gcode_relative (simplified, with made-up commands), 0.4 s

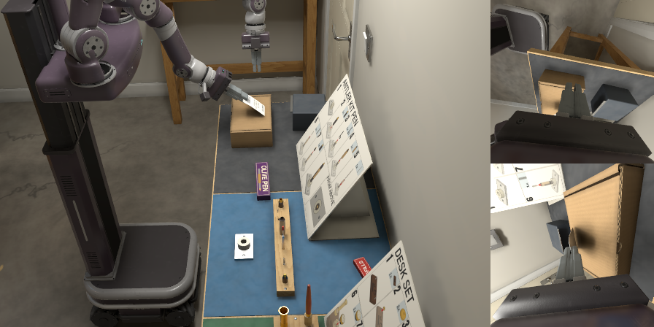R 474 3 126, 82 0 -58, -58 0 -82, 0. L 518 168 140, 0 -27 -96, 100 1 0, 4. Base. Camera 567 -1591 1153, -5 77 -63, 100 2 -6

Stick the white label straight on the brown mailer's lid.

T1 G91 G1 X-9.1 Y-0.6 Z-22.2 A0.0 B0.0 C0.0 S0.5
T2 G91 G1 X3.1 Y-74.6 Z-16.9 A0.0 B0.0 C0.0 S7.2
